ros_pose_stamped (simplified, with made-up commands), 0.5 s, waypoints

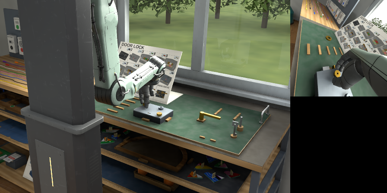R 540 114 68, 0 0 -100, 70 72 0, 30, tips 19 31 149, 30 81 150, 8 81 150, -13 48 79. Base. Camera -800 -758 735, 78 51 -37, 55 -83 1
pose: {position: {x: 0.5396, y: 0.1143, z: 0.0677}, orientation: {x: 0.377, y: 0.926, z: 0.000, w: 0.002}}
gripper: {position: 0.0303}
thumb: {thumb_x: 0.0191, thumb_y: 0.0313, thumb_z: 0.1491}
index: {index_x: 0.0304, index_y: 0.0806, index_z: 0.1500}
middle: {middle_x: 0.0081, middle_y: 0.0808, middle_z: 0.1496}
ring: {ring_x: -0.0133, ring_y: 0.0483, ring_z: 0.0793}
base: {forward: 0.0000, left: 0.0000, turn_left: 0.000}

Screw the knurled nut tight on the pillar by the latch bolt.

pose: {position: {x: 0.5395, y: 0.1145, z: 0.0672}, orientation: {x: -0.009, y: 1.000, z: 0.000, w: -0.001}}
gripper: {position: 0.0312}
thumb: {thumb_x: 0.0189, thumb_y: 0.0306, thumb_z: 0.1488}
index: {index_x: 0.0304, index_y: 0.0804, index_z: 0.1499}
middle: {middle_x: 0.0082, middle_y: 0.0808, middle_z: 0.1497}
ring: {ring_x: -0.0133, ring_y: 0.0485, ring_z: 0.0784}
